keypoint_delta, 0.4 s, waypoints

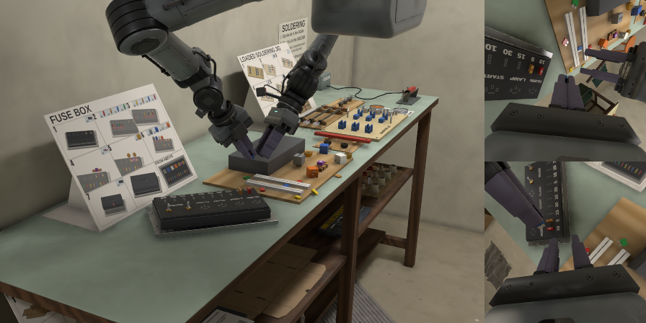R 60 518 1582, -50 79 -35, -36 18 92, 27. L 21 500 1519, 47 82 34, 70 -57 43, 5. Base. Camera 649, 0 33 95, 100 -1 0

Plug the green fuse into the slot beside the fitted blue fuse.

R451515544524533543583539535 L507512508433548447432528454 B500500500
